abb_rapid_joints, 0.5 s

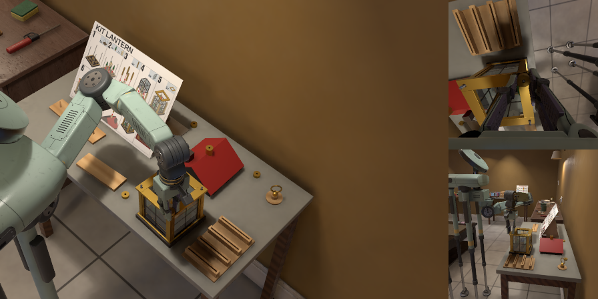R joints -14 104 69 124 67 99 -5, 453 -282 175, 0 0 -100, -94 33 0, 22. Torso joints 617. Base. Camera -303 -812 1504, 59 30 -75, 54 -84 8
MoveAbsJ [-14.1,103.5,69.2,124.4,66.9,98.9,-5.4], vmax, fine, tool0;
g_MoveTo 22.1;
Set_torso [617.1];
Set_base [0.0,0.0,0.0];

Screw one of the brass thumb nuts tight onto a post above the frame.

MoveAbsJ [-13.9,103.2,69.1,124.4,67.2,99.1,55.7], vmax, fine, tool0;
g_MoveTo 0.0;
